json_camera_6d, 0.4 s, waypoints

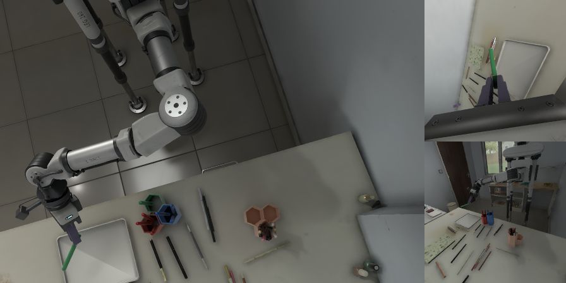R -364 255 1050, 15 84 52, -64 -32 70, 11. Camera 1258, -1 -19 -98
{"arm": {"position": [-0.364, 0.255, 1.050], "rotation": [-0.757, 0.434, -0.488, -0.635, -0.318, 0.704], "gripper": 0.011}}

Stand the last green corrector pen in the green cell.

{"arm": {"position": [-0.276, 0.195, 1.026], "rotation": [-0.994, 0.046, 0.103, 0.066, -0.508, 0.859], "gripper": 0.000}}
